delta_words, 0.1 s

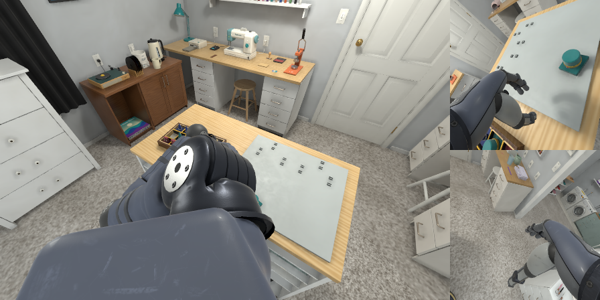R 459 248 -108, 0 100 0, 98 0 19, 96, tips 15 -12 123, 21 106 124, 4 106 125, -13 107 122, -28 104 102. L 13 587 462, 0 100 1, -96 0 -27, 48, tips 15 -15 124, 24 -78 125, 6 -78 126, -10 -40 66, -22 -39 59. Base. Head 79 46. Camera 1541, 0 72 69, 100 0 0

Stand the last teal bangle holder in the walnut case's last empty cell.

R right 0 L right 36 near 42 cw 13t500500500i500500500m500500500r500500500l500500500 B500500500 E500500
